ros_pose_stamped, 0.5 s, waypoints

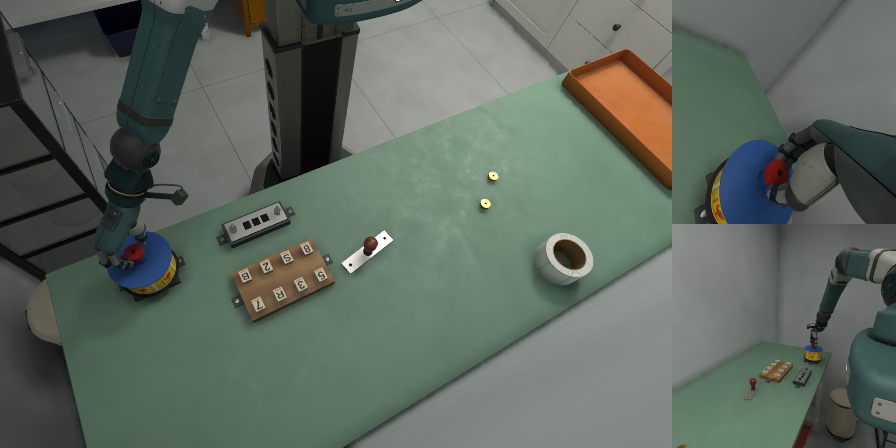R 419 -606 119, -3 -2 -100, 53 -85 0, 27, tips 11 24 124, 25 66 126, 7 65 125. Camera 857 -433 890, -39 26 -88, 42 90 8
pose: {position: {x: 0.4192, y: -0.6064, z: 0.1189}, orientation: {x: 0.961, y: 0.275, z: -0.015, w: 0.005}}
gripper: {position: 0.0269}
thumb: {thumb_x: 0.0115, thumb_y: 0.0235, thumb_z: 0.1240}
index: {index_x: 0.0247, index_y: 0.0657, index_z: 0.1255}
middle: {middle_x: 0.0068, middle_y: 0.0651, middle_z: 0.1245}

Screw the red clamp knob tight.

pose: {position: {x: 0.4169, y: -0.6070, z: 0.1198}, orientation: {x: 0.965, y: 0.261, z: -0.006, w: 0.001}}
gripper: {position: 0.0117}
thumb: {thumb_x: 0.0237, thumb_y: 0.0495, thumb_z: 0.1160}
index: {index_x: 0.0215, index_y: 0.0508, index_z: 0.1206}
middle: {middle_x: 0.0060, middle_y: 0.0531, middle_z: 0.1200}
